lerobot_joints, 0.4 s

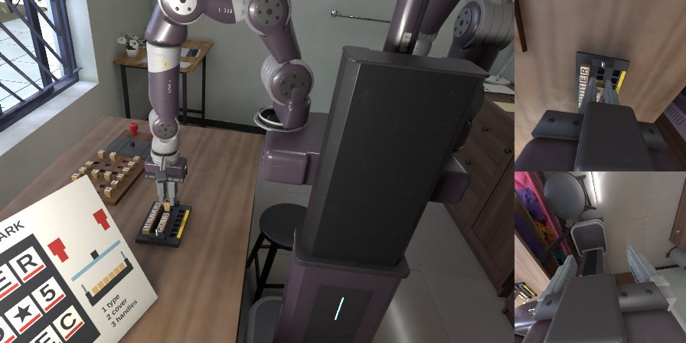R joints -5 -5 22 129 0 34 5, 306 -167 279, 0 0 -100, 0 -100 0, 94. L joints 104 25 50 102 8 3 -112, -7 458 67, 1 0 -100, 0 -100 0, 16. Torso joints 786. Base. Camera -739 223 661, 84 1 -54, 8 -99 10
{"right_j1.pos": -4.8, "right_j2.pos": -4.7, "right_j3.pos": 22.1, "right_j4.pos": 128.7, "right_j5.pos": 0.1, "right_j6.pos": 33.8, "right_j7.pos": 4.7, "right_grip.pos": 100, "left_j1.pos": 104.4, "left_j2.pos": 25.2, "left_j3.pos": 49.8, "left_j4.pos": 102.4, "left_j5.pos": 7.8, "left_j6.pos": 2.7, "left_j7.pos": -112.0, "left_grip.pos": 17, "t1.pos": 785.6, "forward.pos": 0.0, "left.pos": 0.0, "turn_left.pos": 0.0}

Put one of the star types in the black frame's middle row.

{"right_j1.pos": -4.8, "right_j2.pos": -4.7, "right_j3.pos": 22.1, "right_j4.pos": 128.7, "right_j5.pos": 0.0, "right_j6.pos": 33.8, "right_j7.pos": 4.8, "right_grip.pos": 100, "left_j1.pos": 104.3, "left_j2.pos": 25.3, "left_j3.pos": 51.0, "left_j4.pos": 101.4, "left_j5.pos": 8.5, "left_j6.pos": 2.3, "left_j7.pos": -112.7, "left_grip.pos": 14, "t1.pos": 785.6, "forward.pos": 0.0, "left.pos": 0.2, "turn_left.pos": 0.0}
